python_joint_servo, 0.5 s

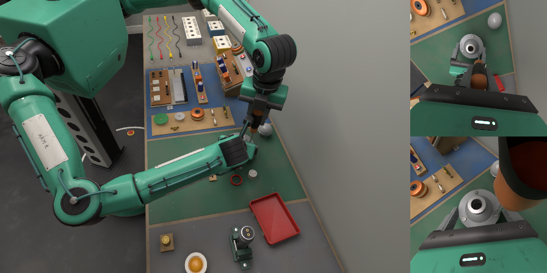R joints 67 36 -71 82 105 -63 -53, 674 -86 852, 2 70 -71, 100 -3 0, 98. L joints 109 -11 -117 42 125 -86 135, 709 -105 1011, -1 1 -100, 100 -3 -1, 29. Torso joints 561. Base. Camera 709 -579 1497, -19 59 -78, 95 32 0
right.servo_j([1.169, 0.622, -1.236, 1.432, 1.833, -1.094, -0.930])
right.gripper.move(0.098)
left.servo_j([1.906, -0.198, -2.035, 0.726, 2.177, -1.501, 2.358])
left.gripper.move(0.029)
torso.move(0.561)
base.move(0.000, 0.000, 0.000)

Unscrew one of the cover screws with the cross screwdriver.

right.servo_j([1.168, 0.621, -1.236, 1.430, 1.834, -1.093, -0.930])
right.gripper.move(0.088)
left.servo_j([1.876, -0.181, -1.936, 0.723, 2.075, -1.538, 1.391])
left.gripper.move(0.000)
